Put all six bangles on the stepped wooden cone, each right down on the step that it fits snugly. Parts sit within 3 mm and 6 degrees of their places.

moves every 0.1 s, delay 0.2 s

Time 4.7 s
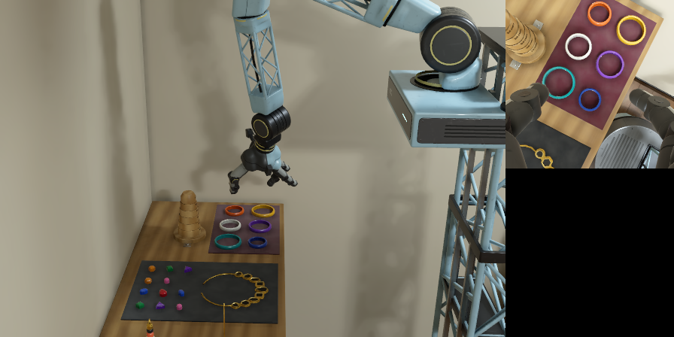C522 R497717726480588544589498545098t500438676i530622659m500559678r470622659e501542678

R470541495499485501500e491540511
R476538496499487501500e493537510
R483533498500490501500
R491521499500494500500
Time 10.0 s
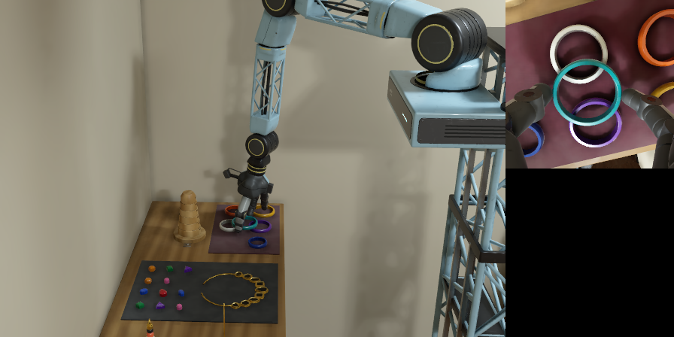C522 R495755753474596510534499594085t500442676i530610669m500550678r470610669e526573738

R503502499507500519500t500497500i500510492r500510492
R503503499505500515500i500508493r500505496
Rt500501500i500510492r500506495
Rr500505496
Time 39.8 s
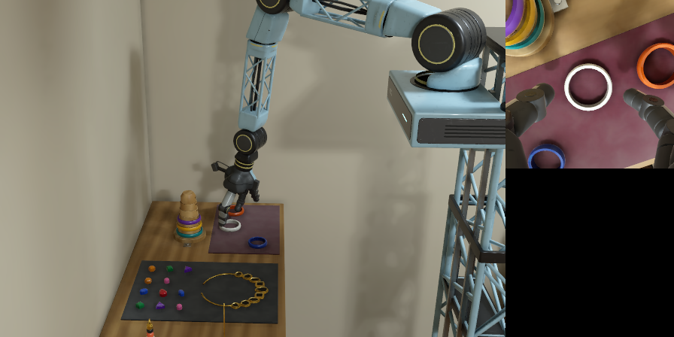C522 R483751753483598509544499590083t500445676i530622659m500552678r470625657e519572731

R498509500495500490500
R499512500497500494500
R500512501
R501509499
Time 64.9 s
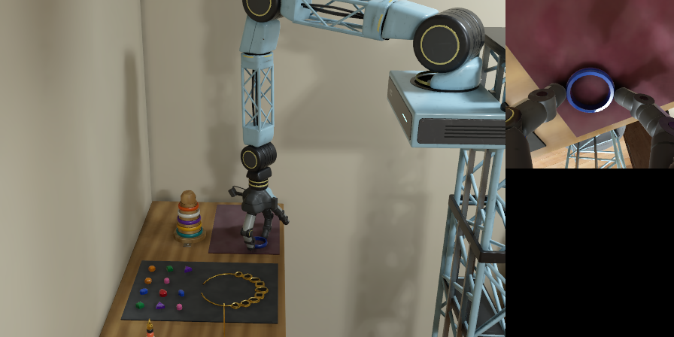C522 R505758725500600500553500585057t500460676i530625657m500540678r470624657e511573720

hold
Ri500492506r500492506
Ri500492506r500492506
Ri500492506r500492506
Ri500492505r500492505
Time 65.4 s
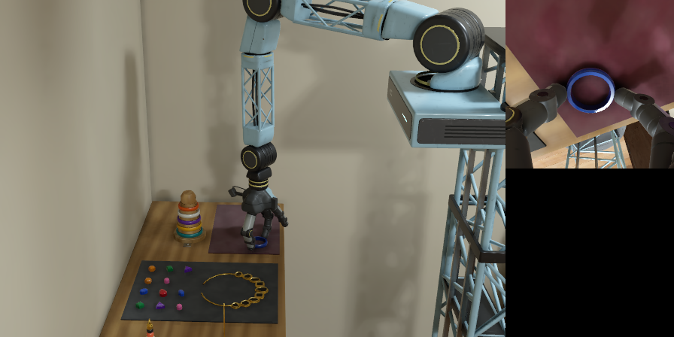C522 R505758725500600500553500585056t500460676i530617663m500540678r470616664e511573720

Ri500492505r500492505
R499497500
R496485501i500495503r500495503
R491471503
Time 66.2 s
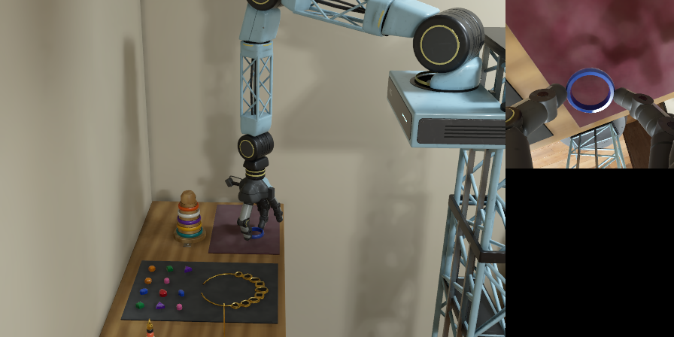C522 R500745726499600500553500585055t500461676i530604672m500539678r470603672e512559717

R464463510500498500500
R462466510e501479489
R460470510e500485490
R458473512500499499500e498491490
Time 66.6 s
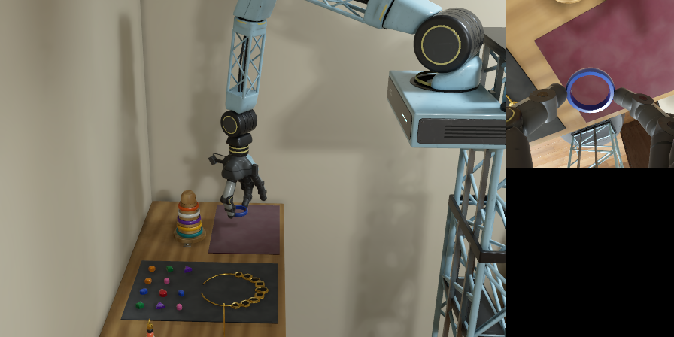C522 R486729730499600500551500586055t500461676i530603672m500539678r470603672e512547711

R455476513e496495489
R454482512500498500500e494503491
R454489512e492511493
R459496512e492517496
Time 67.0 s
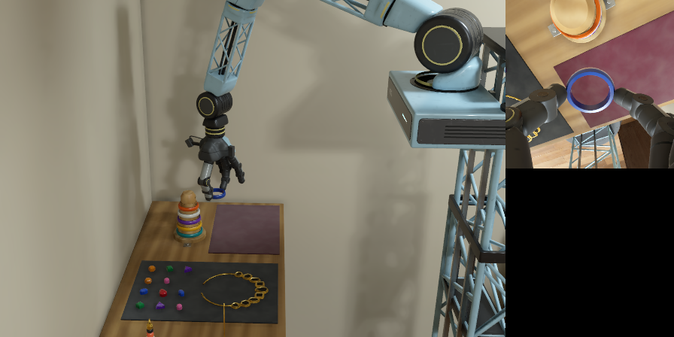C522 R468718735500600500550500587055t500461676i530603672m500539678r470603672e510545707

R467503510e492520498
R480506506e494516499
R491503502e498507501
Re500501500
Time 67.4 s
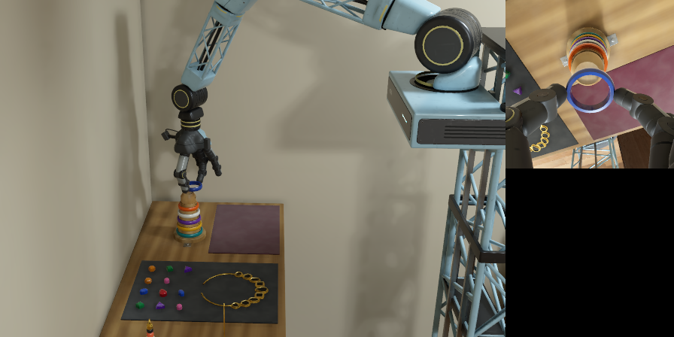C522 R452717740500600500549500587055t500461676i530603672m500539678r470603672e507552706

R500499500500500501500
hold
hold
R501504500
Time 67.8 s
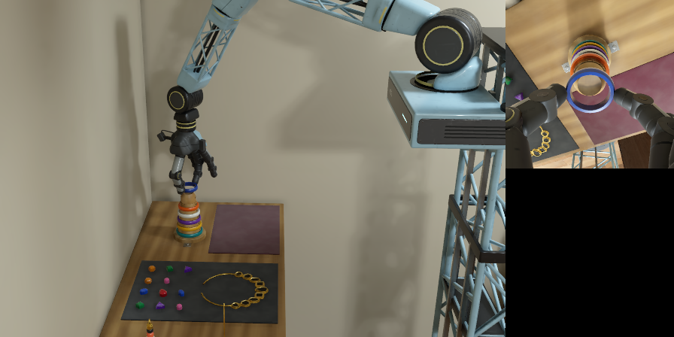C522 R451717740500600500549500587055t500461676i530603672m500539678r470603672e507552706

R501507500
R500510499
R499510500
R500511500
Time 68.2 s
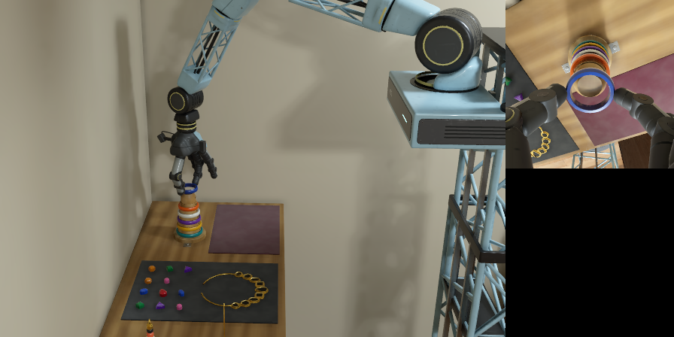C522 R451719740500600500549500587055t500461676i530603672m500539678r470603672e507554706

R500511500
R500511500
R500511500
R501510500
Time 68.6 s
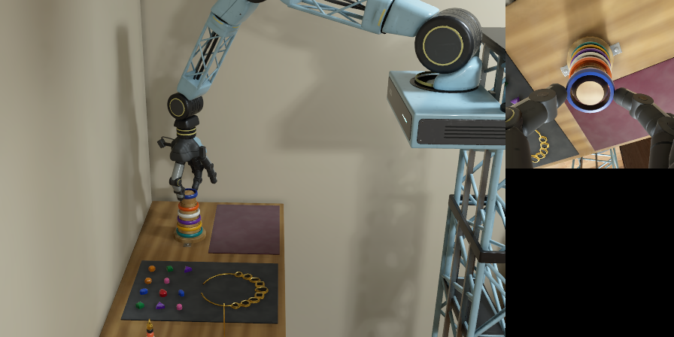C522 R450724740500600500549500587055t500461676i530603672m500539678r470603672e506559706

R500509500m500495499
R500505500t500501500m500498500
Rt500499500m500501500
hold
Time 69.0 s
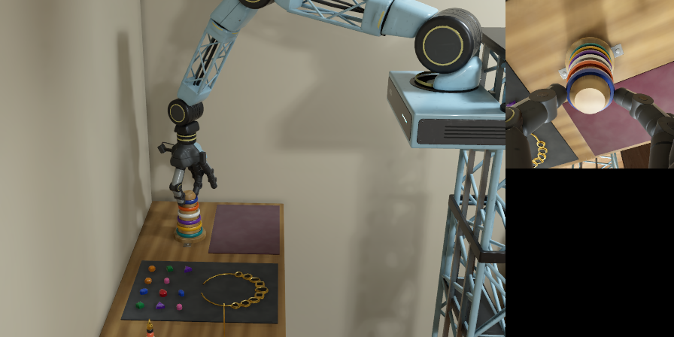C522 R451728740500600500549500587055t500461676i530603672m500539678r470603672e505562707

Rt500499500m500501500
Rt500499500m500501500
Rt500496500m500503500
Rt500493500i500507496m500506500r500507496
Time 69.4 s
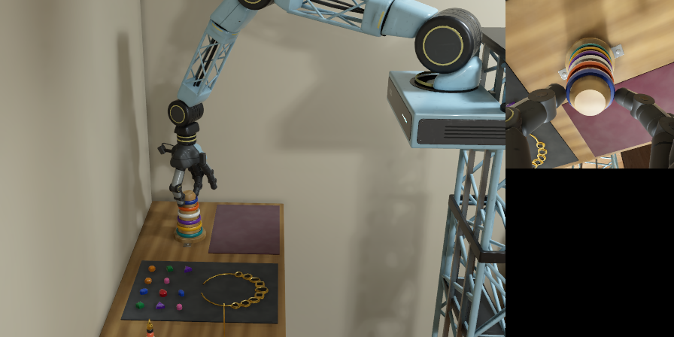C522 R451728740500600500549500587058t500459676i530603672m500541678r470603672e505562707

Ri500514491m500504500r500514491
Rt500496500i500515490m500502500r500516489
Rt500499500i500513490r500513490
Ri500509493r500509493
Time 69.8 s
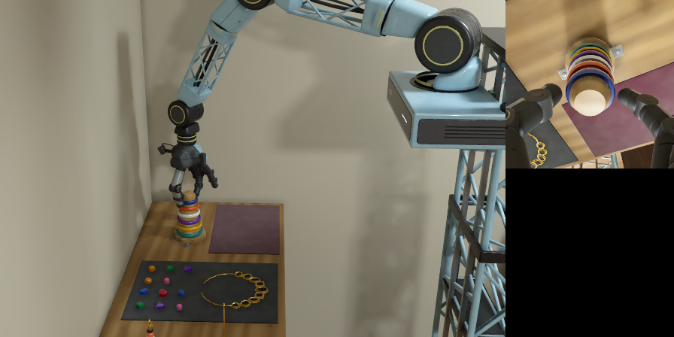C522 R451728740500600500549500587068t500453676i530615665m500545678r470615665e505562707

Ri500506495r500506495
hold
hold
R509493495502500503500i500502498r500502498
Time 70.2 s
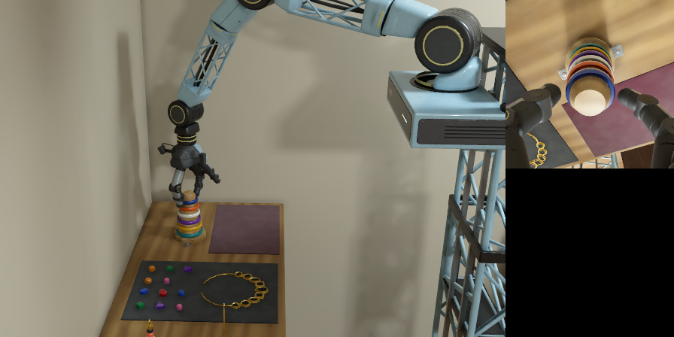C522 R451728740500600500549500587068t500453676i530623658m500545678r470623658e505562707

R518485490504500507500r500504496
R525478486506499511500r500504496
R529477485507499513500
R530478485508500515500r500504496
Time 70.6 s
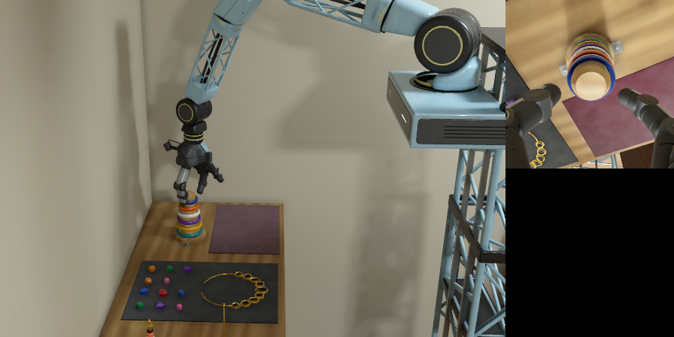C522 R457723737490599505548500588068t500453676i530622660m500545678r470622659e508550706

R530480484508500515500
R531481484508500515500
R530482484508500514500
R528485485506500511500
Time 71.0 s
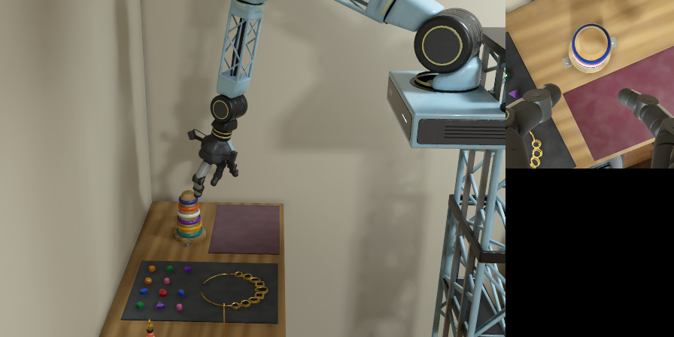C522 R469714730469594517548500588068t500453676i530622659m500545678r470622660e515536707

R522489488504500508500e505493503
R513495493502500505500e501498501
Re500501501
hold
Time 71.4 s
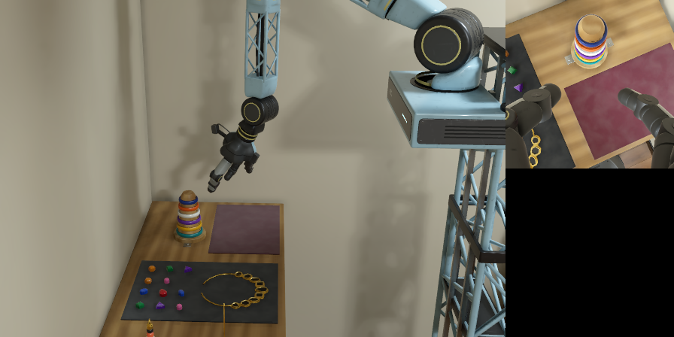C522 R478708725457587523548500588068t500453676i530622659m500545678r470622660e517532708

hold
hold
hold
hold
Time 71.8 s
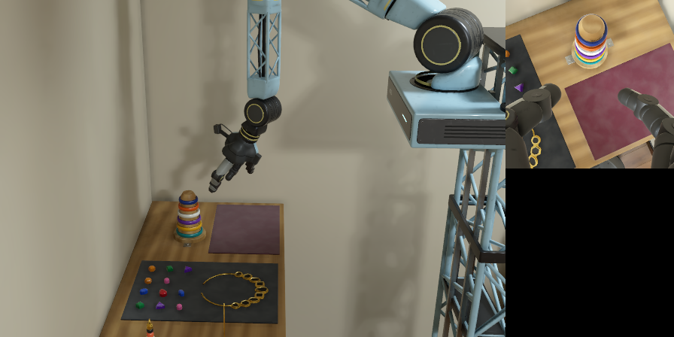C522 R478708725457587523548500588068t500453676i530622659m500545678r470622660e517532709

hold
hold
hold
hold
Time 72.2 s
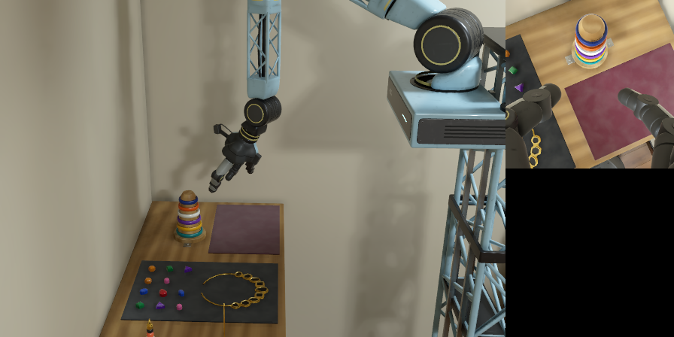C522 R478709725457587523548500588068t500453676i530622659m500545678r470622660e517532709

hold
hold
hold
hold
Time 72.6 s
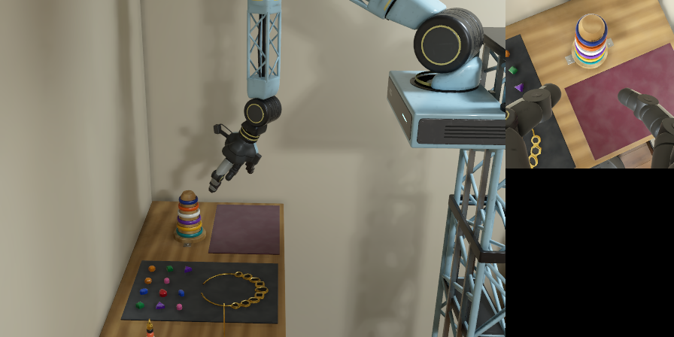C522 R478709725457587523548500588068t500453676i530622659m500545678r470622660e517532709

done
